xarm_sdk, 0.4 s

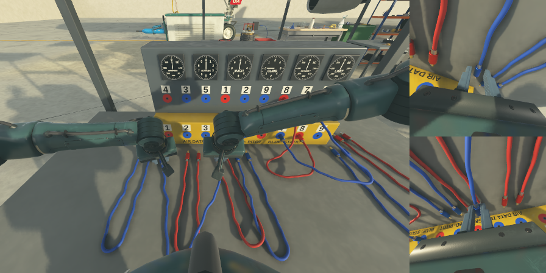R 473 -51 55, 42 0 -91, 1 100 0, 14. L 492 158 25, 40 13 -91, -33 95 -1, 28. Base. Head 0 40. Camera 115 0 444, 77 0 -64, 0 -100 0
right.set_servo_cartesian([472.7, -51.1, 54.8, 179.9, 25.1, 179.4])
right.set_gripper_position(105)
left.set_servo_cartesian([492.5, 158.2, 24.7, -179.5, 25.1, -160.7])
left.set_gripper_position(218)
base.move(0.0, 0.0, 0.0)
head.move(0.1, 39.6)

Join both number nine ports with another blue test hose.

right.set_servo_cartesian([472.6, -51.1, 54.8, 179.9, 25.1, 179.4])
right.set_gripper_position(0)
left.set_servo_cartesian([496.5, 160.2, 14.6, -179.5, 25.2, -160.6])
base.move(0.0, -0.1, 0.0)
head.move(0.0, 39.5)
